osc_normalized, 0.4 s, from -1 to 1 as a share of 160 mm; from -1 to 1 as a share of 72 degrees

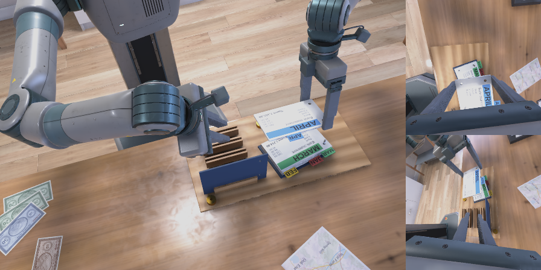R 650 17 245, -23 49 -84, 87 -29 -40, 24. L 646 279 154, 18 -6 -98, 97 -14 19, 104. Base. Camera 1074 -148 868, -57 16 -81, 41 90 -11

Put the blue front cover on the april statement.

[0.038, -0.151, -0.185, -0.077, -0.198, 0.070, 0.63, -0.004, 0.106, -0.357, 0.031, 0.110, 0.099, -0.47, 0.000, 0.000, 0.000]
